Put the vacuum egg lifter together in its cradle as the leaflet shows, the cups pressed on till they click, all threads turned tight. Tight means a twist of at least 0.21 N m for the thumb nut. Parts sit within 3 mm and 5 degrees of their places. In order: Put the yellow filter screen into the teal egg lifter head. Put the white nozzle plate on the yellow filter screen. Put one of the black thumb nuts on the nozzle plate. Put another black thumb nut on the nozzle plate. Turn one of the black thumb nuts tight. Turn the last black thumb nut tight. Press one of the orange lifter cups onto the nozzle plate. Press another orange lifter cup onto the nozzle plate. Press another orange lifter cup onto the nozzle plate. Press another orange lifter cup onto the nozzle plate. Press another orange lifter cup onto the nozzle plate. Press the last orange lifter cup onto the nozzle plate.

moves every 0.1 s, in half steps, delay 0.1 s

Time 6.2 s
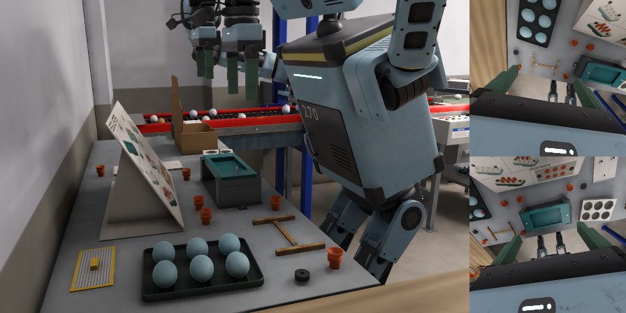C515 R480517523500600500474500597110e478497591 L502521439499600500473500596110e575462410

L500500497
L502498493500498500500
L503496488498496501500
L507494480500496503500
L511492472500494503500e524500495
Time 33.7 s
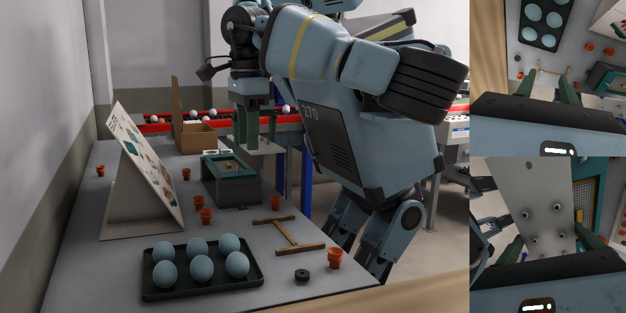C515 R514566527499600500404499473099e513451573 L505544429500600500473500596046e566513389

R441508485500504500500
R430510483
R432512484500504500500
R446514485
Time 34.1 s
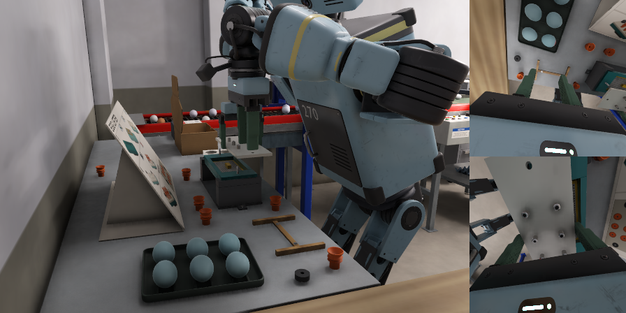C515 R503568524500600500403500474099e507456574 L505544429500600500473500596046e566513389

R466518491500502500500
R484518495
R496514498
R500506500
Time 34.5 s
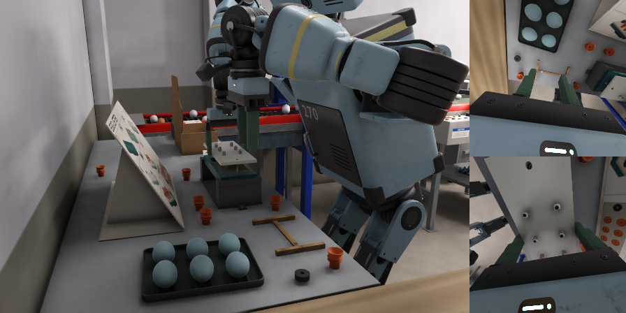C515 R495572522500600500403500476099e502460572 L505544429500600500473500596046e566513389

hold
hold
R502502499
R502504499
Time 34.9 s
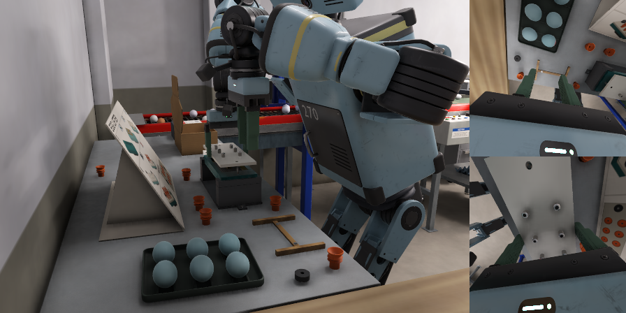C515 R495573522500600500403500476099e502461572 L505544429500600500473500596046e566513389

R500506500
R501508502
R501510502
R500512500
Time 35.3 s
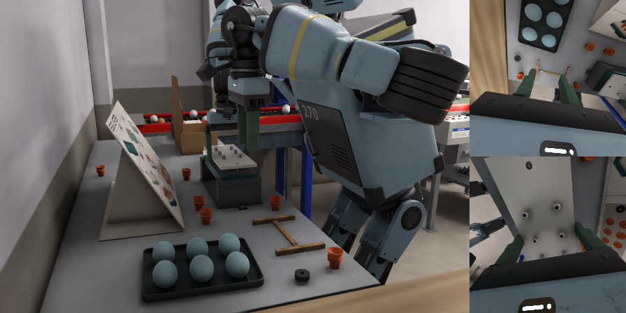C515 R495575522500600500403500476099e501462570 L505544429500600500473500596046e566513389

R500508500
hold
hold
R498506501
R497514500
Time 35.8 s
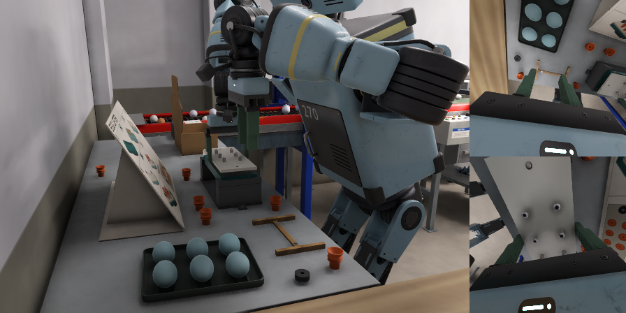C515 R495576522500600500403500476099e501462569 L505544429500600500473500596046e566513389

R497518500
R496516498
R497510500
hold
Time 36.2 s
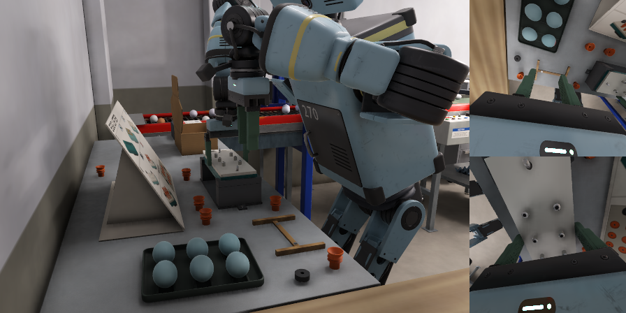C515 R494579521501600500403501476099e500464568 L505544429500600500473500596046e566513389

hold
hold
R497508500500500503511
hold
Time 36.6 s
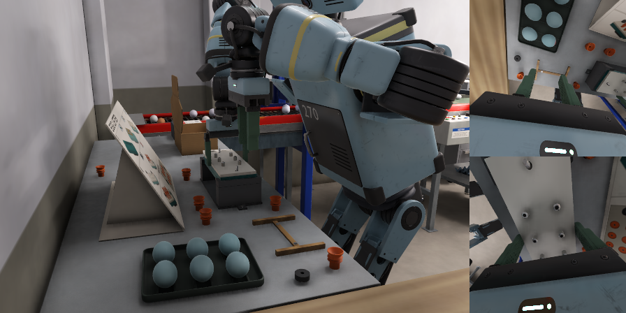C515 R494579521500600500403500476106e500464568 L505544429500600500473500596046e566513389

hold
hold
R500498500500500500500
hold
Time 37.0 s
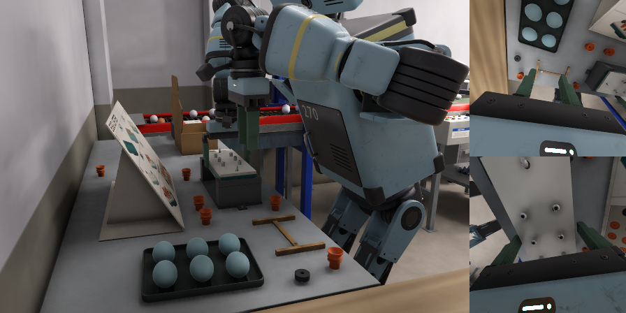C515 R494581521500600500403500476110e500464567 L505544429500600500473500596046e566513389

R500500500
hold
hold
R500474500
R500446500500498500500
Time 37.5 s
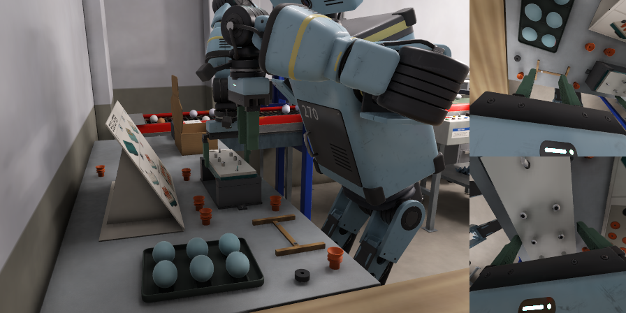C515 R494580521500600500403500476110e500463568 L505544429500600500473500596046e566513389

R496424501500488500500
R491416504500476500460e493490573
R480408510500468500460e474510595
R468410517500464500460e463530601
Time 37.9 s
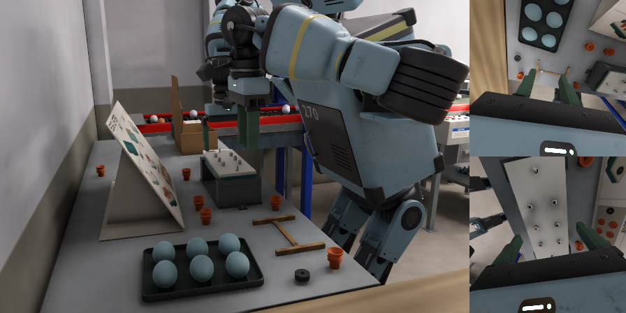C515 R493563522500600500407500464093e499461584 L505544429500600500473500596046e566513389

R456418528500460500460e459546599
R447432543502460499473e463554593
R438452557502462499500e477546585
R434476568500462500500
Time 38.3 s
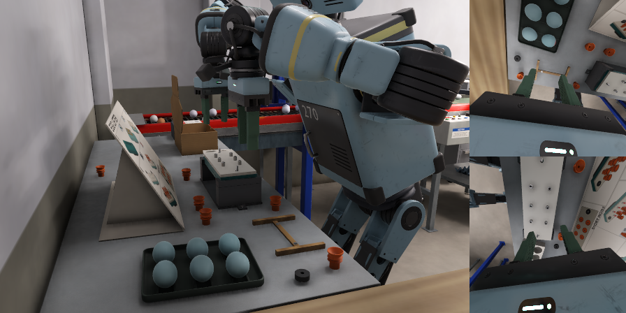C515 R483547529500600500421500439044e493470604 L505544429500600500473500596046e566513389

R437502573501462502500
R442524576501462502500
R448546574502462499500
R454558568502460499500
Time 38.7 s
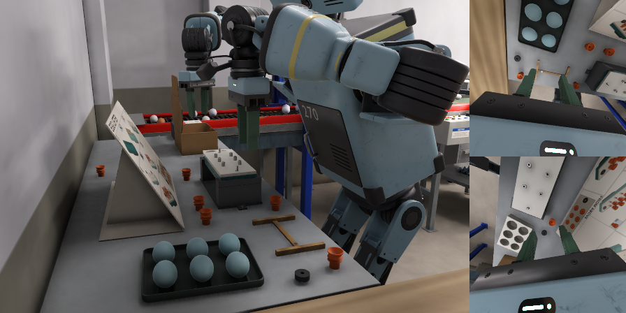C515 R470548545500600500441500419044e491479618 L505544429500600500473500596046e566513389

R460568563501460502500
R467576555501462502500
R473582551500462500500e496544531
R477586545500460500500e495546526
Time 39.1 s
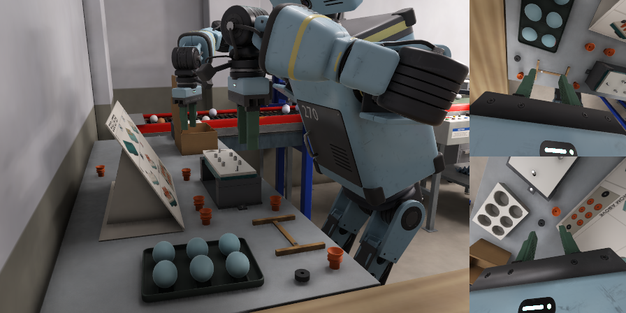C515 R463561556500600500464500407044e490488625 L505544429500600500473500596046e566513389

R481588537501460502500e489562526
R486588531501464502500
R492574519500476500500
R496554508500486500500
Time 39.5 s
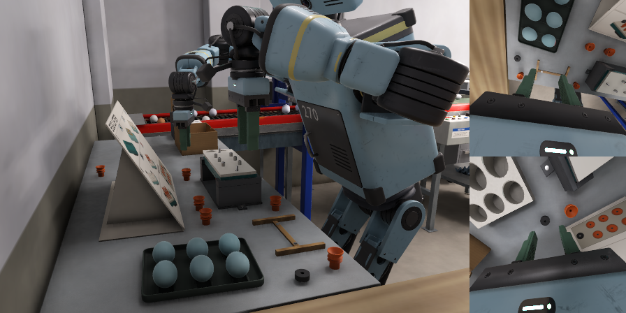C515 R459580565500600500492500400044e489500630 L505544429500600500473500596046e566514389

R500532503
R500514500498498501500
hold
R500502500
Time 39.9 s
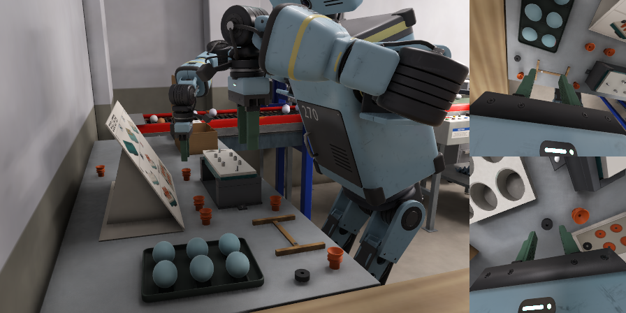C515 R458588566500600500498500400044e488504630 L505544429500600500473500596046e566514389

hold
hold
R500526500
R501550502e493542500
R501558502
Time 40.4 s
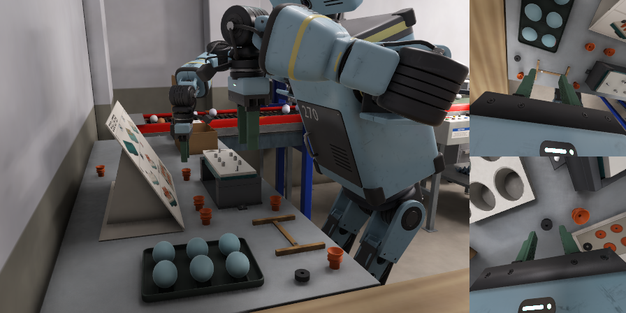C515 R458590566500600500498500400044e487505630 L505544429500600500473500596046e566514389

R500546503
R500528500
R500512500
hold
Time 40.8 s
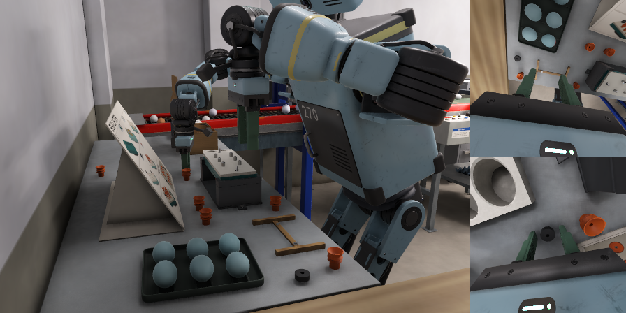C515 R458600566500600500498500400044e486512630 L505544429500600500473500596046e566514389

hold
R500500500
hold
R500500500500500500494
hold
R500500500500500500494
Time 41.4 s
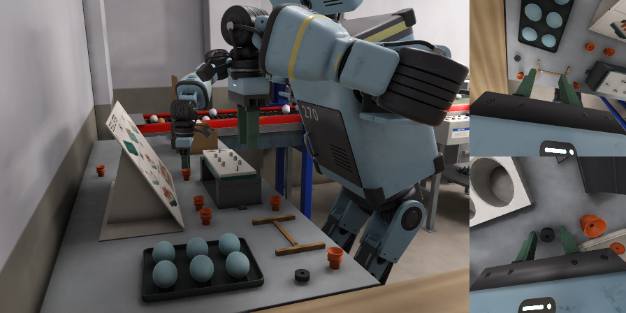C515 R458601566500600500498500400039e486512629 L505544429500600500473500596046e566514389

hold
R500500500500500500494
hold
R500500500500500500494
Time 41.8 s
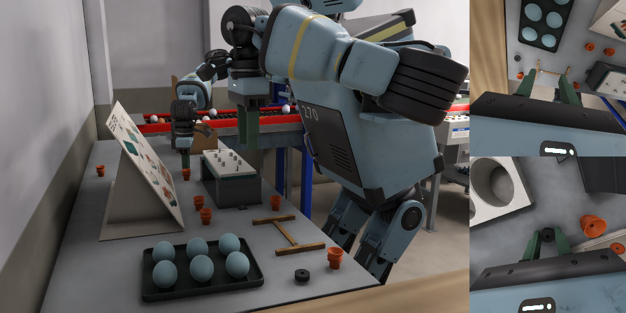C515 R458601566500600500498500400027e486512629 L505544429500600500473500596046e566514389

hold
R500500500500500500494
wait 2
R500476500
R502452499500498500500
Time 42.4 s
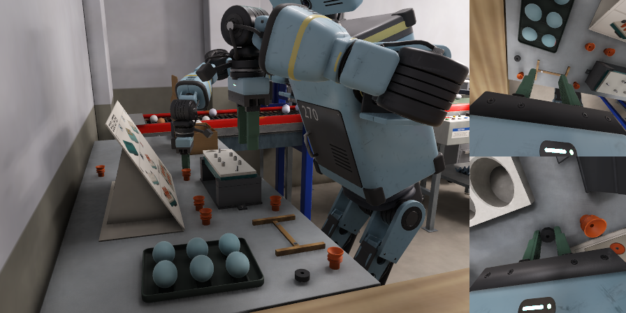C515 R458600566500600500498500400027e486511630 L505544429500600500473500596046e566514389

R510434497500492500500
R521428494502484499500
R535420483502476499500e511458504
R549420475500472500500
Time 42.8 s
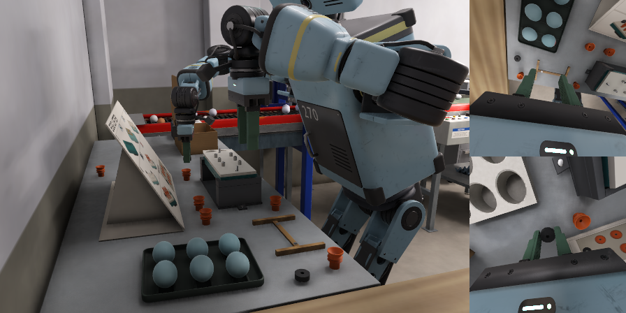C515 R460588566500600500504500400027e488507632 L505544429500600500473500596046e566514389

R559422465500472500500
R565432463500470497500
R566434455499470498500
R568444451500472500500
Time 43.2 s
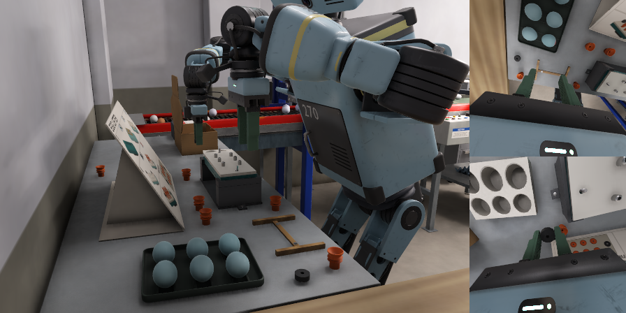C515 R474570558500600500528500404027e490497631 L505544429500600500473500596046e566513389

R569460448500472500500e490464457
R563482450500474497500e487472452
R540508467499482498500
R516526485500492500500
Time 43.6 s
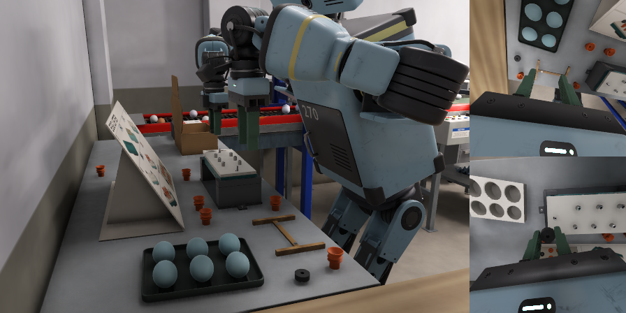C515 R487563549500600500545500411027e488491623 L505544429500600500473500596046e566513389

R503526498
R500514500
R499504498
R500502500
